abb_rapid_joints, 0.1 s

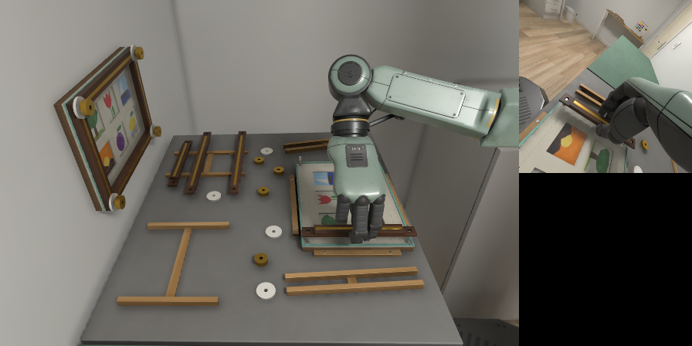R joints -13 7 93 38 -110 -98, 418 194 837, -1 2 -100, -52 85 2, 17, tips 19 38 149, 30 73 150, 8 74 150, -14 52 68. Torso joints 723. Base. Camera 286 685 1306, 47 -66 -58, -83 -55 -4
MoveAbsJ [-12.8,7.4,92.9,38.5,-109.6,-98.2], vmax, fine, tool0;
g_MoveTo 16.9;
Set_thumb [19.4,37.6,148.7];
Set_index [30.2,73.5,149.8];
Set_middle [7.6,73.9,149.6];
Set_ring [-13.6,51.5,67.5];
Set_torso [723.4];
Set_base [0.0,0.0,0.0];

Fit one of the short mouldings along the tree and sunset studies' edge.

MoveAbsJ [-12.8,7.4,92.6,38.4,-109.4,-98.4], vmax, fine, tool0;
g_MoveTo 2.4;
Set_thumb [21.0,53.6,143.8];
Set_index [28.9,64.5,146.8];
Set_middle [7.3,67.3,146.9];
Set_ring [-13.6,50.7,68.1];
